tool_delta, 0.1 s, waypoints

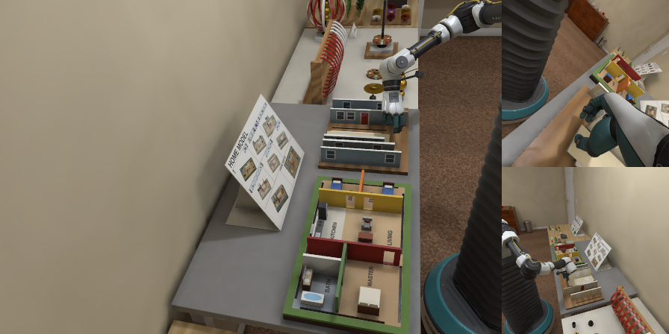R 432 994 1402, 0 100 0, -9 0 -100, 30, tips 15 24 124, 23 69 125, 6 69 125, -9 40 66, -21 39 60. Base. Camera 1078, -7 62 78, 99 12 0

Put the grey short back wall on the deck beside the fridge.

R504496522500500499499t500500500m500500500r500500501l500500499 B500501500
